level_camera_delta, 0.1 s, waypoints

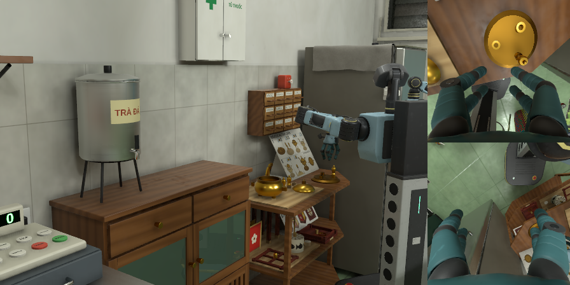R 1091 305 2487, 0 100 0, -93 0 -37, 112, tips 19 -66 131, 19 66 131, -19 66 131, -19 -66 131. L 679 521 2596, -1 100 1, 78 0 62, 38, tips 19 27 131, 19 -27 131, -19 -27 131, -19 27 131. Base. Camera 676, 0 17 99, 100 0 0

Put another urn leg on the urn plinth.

R500500500500500500500t500500500i500500500m500500500r500500500 L425487448499499500499t500500500i500501500m500500500r500500500 B500500499
